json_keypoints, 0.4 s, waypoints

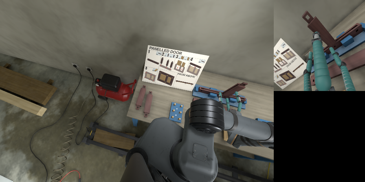R 595 -142 955, 93 33 -16, 33 -94 -1, 86. Base. Camera -12 202 1717, 33 23 -91, 57 -82 0
{"arm": {"points": [483.1, -181.5, 974.0, 577.1, -91.8, 955.9, 612.5, -191.8, 954.7]}, "base": [0.0, 0.0, 0.000]}

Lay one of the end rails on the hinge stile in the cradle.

{"arm": {"points": [436.5, -56.4, 1009.6, 507.3, 33.2, 945.0, 547.3, -65.0, 939.9]}}
